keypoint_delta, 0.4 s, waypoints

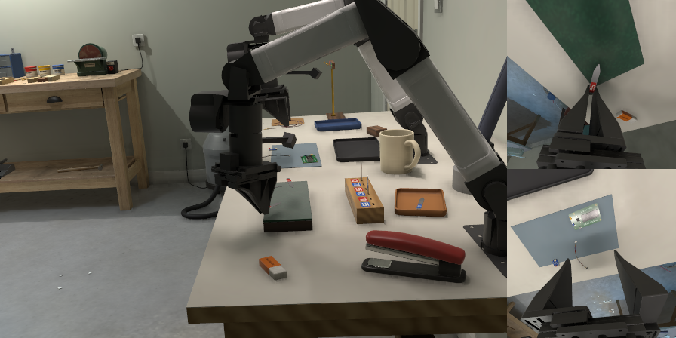R 72 268 1399, 5 100 -3, -12 -2 -99, 75. L -4 338 920, -6 100 -7, 69 -1 -72, 8. Camera 1184, -2 27 96, 100 7 0

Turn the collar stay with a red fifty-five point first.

R500500500 L503502488506501507507500479
